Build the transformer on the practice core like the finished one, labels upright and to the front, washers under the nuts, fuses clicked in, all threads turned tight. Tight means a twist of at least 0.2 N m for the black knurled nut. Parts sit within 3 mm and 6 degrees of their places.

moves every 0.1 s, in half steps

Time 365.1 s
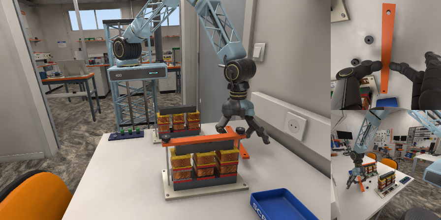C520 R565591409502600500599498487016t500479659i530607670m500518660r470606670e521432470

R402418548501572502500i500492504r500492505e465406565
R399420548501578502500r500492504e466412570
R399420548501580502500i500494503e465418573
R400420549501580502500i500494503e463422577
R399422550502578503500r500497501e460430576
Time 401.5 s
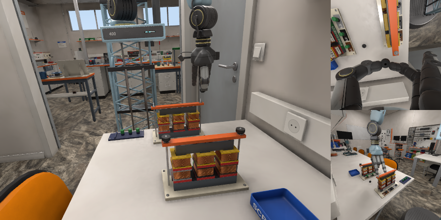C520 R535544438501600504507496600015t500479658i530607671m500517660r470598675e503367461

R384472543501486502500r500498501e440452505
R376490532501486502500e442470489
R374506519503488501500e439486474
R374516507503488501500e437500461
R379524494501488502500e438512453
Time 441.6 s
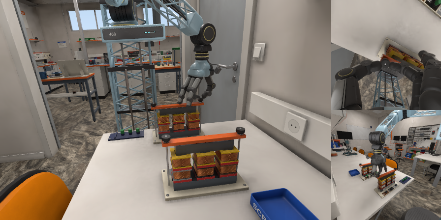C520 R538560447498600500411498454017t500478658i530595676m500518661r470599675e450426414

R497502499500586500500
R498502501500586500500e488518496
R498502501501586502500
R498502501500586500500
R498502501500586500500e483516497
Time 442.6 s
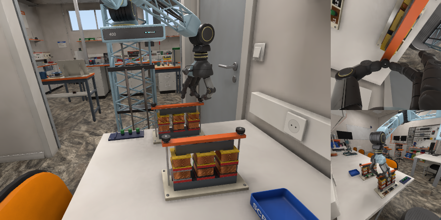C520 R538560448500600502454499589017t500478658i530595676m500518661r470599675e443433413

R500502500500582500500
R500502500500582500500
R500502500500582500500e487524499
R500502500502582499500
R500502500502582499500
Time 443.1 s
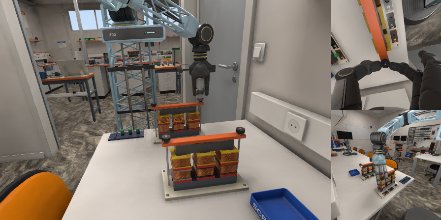C520 R538560448502600501527498596017t500478658i530595676m500518661r470599675e440439412

R500502500500582500500e490524500
R501502502500572500500
R500502500500542500500
hold
hold
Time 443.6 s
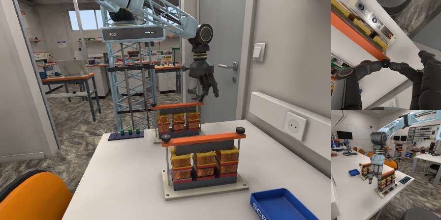C520 R538560448503600500569498572017t500478658i530595676m500518661r470599675e438442412

Rt500506497m500490495r500500499
R500500500t500503499m500496498r500500499
Rt500499500m500499500r500501500
Rm500501500r500501500
hold
Rt500498500m500502500
Rt500496500i500510495m500504500r500508495
R498496501t500496500i500519489m500505500r500515491
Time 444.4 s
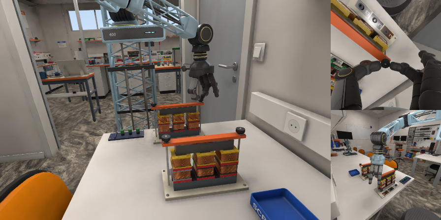C520 R538560448503600500569498573021t500476658i530596675m500520661r470600674e438442412

R498486501i500520488r500519487
R500478500t500499500i500519487
R500474500i500513491r500509492
R500478500i500509493r500508494
R500486500m500500499r500506495
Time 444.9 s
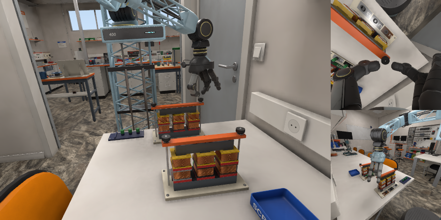C520 R538555448503600500569498573027t500473658i530623659m500524661r470620660e437438412

hold
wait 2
Rt500499501m500501501
Rt500490510m500511510
Rt500469520m500534519
Rt500449519m500551518
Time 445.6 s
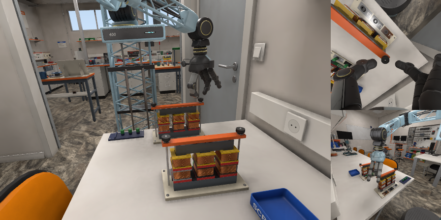C520 R538555448503600500569498573063t500457672i530624657m500544675r470624657e437438412

Rt500448510m500554508
Rt500463501
Rt500478496m500518497
Rt500489497
hold
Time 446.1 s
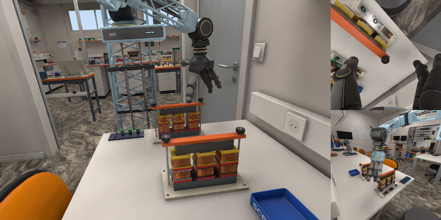C520 R538555448503600500569498573152t500409677i530624657m500589678r470624657e437438412

R500500500500494500500t500500499m500498500
R500500500500476500500t500505500m500494500
R500500500500456500500t500509500m500491500e503498501
R500500500500438500500t500510500m500490500
R499500498501424502500t500510499m500489499
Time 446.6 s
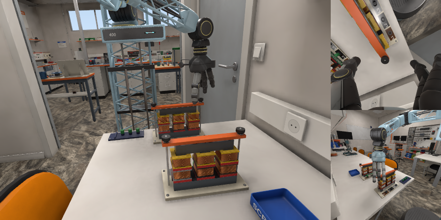C520 R538555448502600501538498592137t500418677i530624657m500579678r470624657e438437412

R499500498501418502500t500508499m500489500
R500502500500418500500t500507499m500489500
R500502500500420500500t500506500m500489500e513490501
R499500498500420500500t500507500m500489500
R500500500500418500500t500508500m500489500
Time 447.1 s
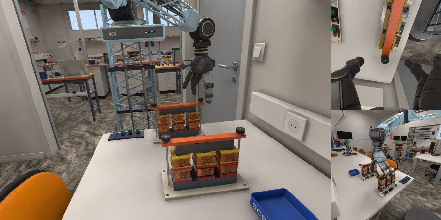C520 R538555448500600502464498593110t500428676i530624657m500562678r470624657e441432412

R500500500500418500500t500508500m500489500e510490500
R500500500500418500500t500508500m500488500
R499502498500418500500t500509500m500488500
R500502500498416501500t500509500m500488500e517490503
R500500500498416501500t500509500m500488500
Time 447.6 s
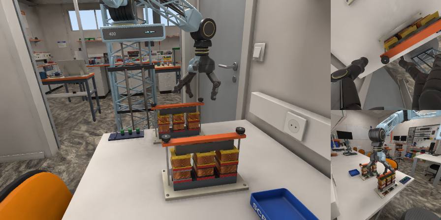C520 R538556448498600501409498541082t500440676i530624657m500545678r470624657e445429413

R500500500500414500500t500509500m500488500
R500498500500414500500t500510500m500488500e511486502
R500500500500414500500t500509500m500488500
R500500500500416500500t500510500m500494500
R499500498500416500500t500511500m500495500e503490501
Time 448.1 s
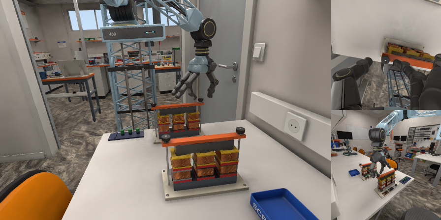C520 R538556447498600499407498464054t500452676i530624657m500530678r470624657e448425414

R500498500500416500500t500512500m500496500
R500500500500414500500t500512500
R500500500500414500500t500512500e507488503
R500500500500414500500t500505500
R500500500500416500500t500503499i500498501m500494499r500499501
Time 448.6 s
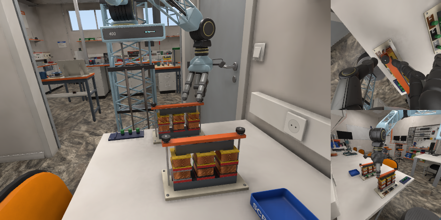C520 R538556447499600498460497408037t500466676i530624657m500526678r470624657e449422414

R500500500500416500500t500503499i500501500m500499500r500501500e501488502
R500498500500414500500t500506500m500501500
R499498498500416500500t500505499i500501500m500497499r500499501
R500500500500418500500t500501500i500501499m500502500r500499500e501490502
R501500502500418500500t500501500m500501500
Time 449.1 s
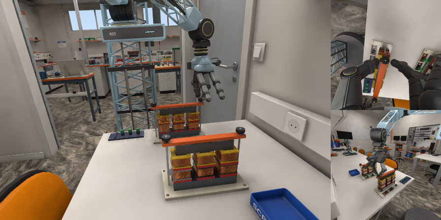C520 R538556447501600497536497407030t500470676i530624657m500524677r470622660e450419415

R500500500500418500500m500503501r500503497
R500500500500418500500t500501500r500503497e518468509
R500500500500420500500t500501500r500503497e526456513
R500498500500420500500r500503497
R500498500500420500500r500503497
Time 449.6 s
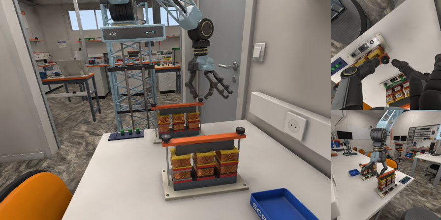C520 R539556447502600498590497457032t500471676i530625656m500526678r470619662e454411417

R498500501500420500500r500503497
R500502500500434500500
R500510500500464500500r500503497
R500514500r500503497
R500512500
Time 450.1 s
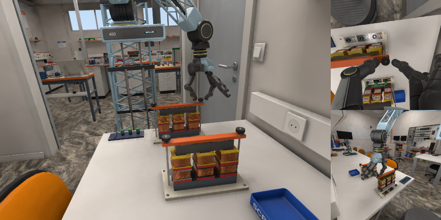C520 R538558447503600499600497494031t500471676i530625656m500526678r470616664e455411417

R500508500500500500500r500505496
hold
hold
Rr500505496
Rr500504496
R500500500500502500500t500502500m500497500
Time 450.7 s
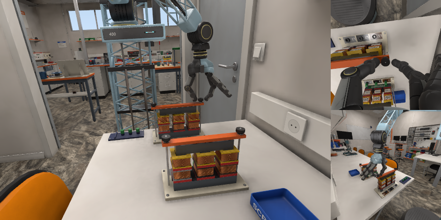C520 R538558447503600499600497494031t500471676i530625656m500526678r470622660e456412417

R500500500500504500500t500506500m500493500r500503497
R500502500500504500500t500509500m500490500
R500502500500504500500t500511500m500494500
R500500500500512500500t500501500m500498499
R502500499500528500500t500504498i500497503m500491496r500502498e495508496
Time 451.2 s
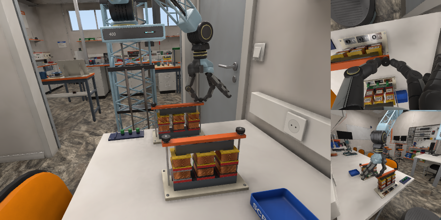C520 R538558447503600499599497489021t500477677i530625656m500521679r470621661e456412417

R502502499500546500500t500507496i500494505m500484493r500498501
R500502500500564500500t500511495i500493506m500482493r500494504
R500500500500576500500i500492506m500484494r500493505e496508498
R500500500500580500500t500511496i500492506m500484494r500495503
R500500500500580500500i500492506r500499501
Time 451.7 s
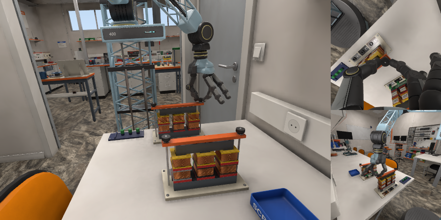C520 R538559447502600498576497435018t500477675i530616664m500518677r470608670e455415416

R500498500500580500500i500492505r500501499e495512496
R500498500499582498500i500492505
R500500500499582498500i500492505r500501499
R500500500500584500500i500492505r500497502e492514496
R500500500500584500500i500492505r500495503
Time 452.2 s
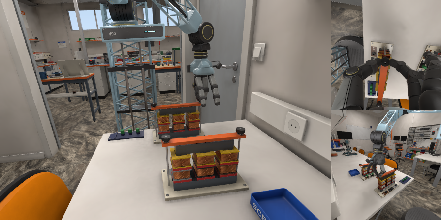C520 R538559447500600497511497401018t500477675i530604672m500518677r470608670e454418415

R500500500500584500500i500491504
R500498500500584500500e496512498
R500500500500584500500
R500500500500586500500r500498501
R500498500500586500500e489514495
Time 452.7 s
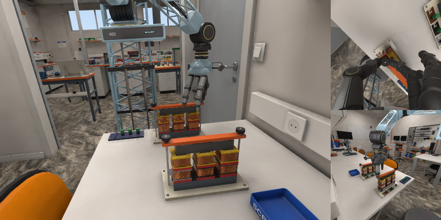C520 R538559447498600498438497422018t500477675i530595676m500518677r470603673e453420415

R500500500500586500500
R500500500500586500500i500500501r500498501
R500500500500586500500e491512497
R500500500500588500500
R500500500500588500500e485514496
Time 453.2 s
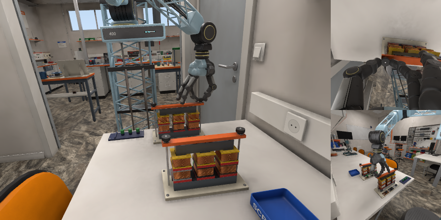C520 R538559447497600500400497490018t500477675i530595676m500518677r470600674e451424414

R500500500500586500500
R500498500500586500500
R500498500500586500500e489512498
R500500500500586500500
R500500500500584500500e489514498
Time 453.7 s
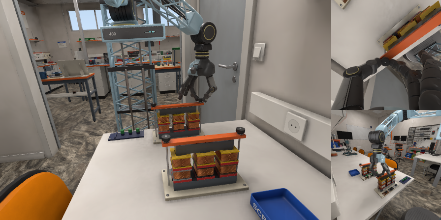C520 R538559448498600502424497565018t500477675i530595677m500518677r470600674e448428413

R500498500500584500500
R500498500500584500500e483514497
R500500500500582500500
R500500500500582500500e483514497
R500498500500584500500
